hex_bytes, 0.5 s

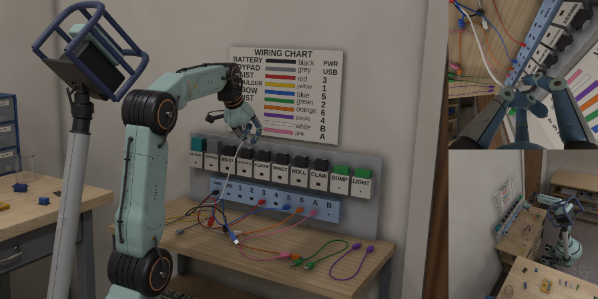R 80 340 1648, 31 84 44, 49 -54 68, 21, tips 0 28 102, 12 1 142, -14 3 143. Base. Camera 652, 0 22 98, 100 -1 0

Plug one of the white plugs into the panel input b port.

762B622FE62C86D779F54800800800800800800800800800800800800
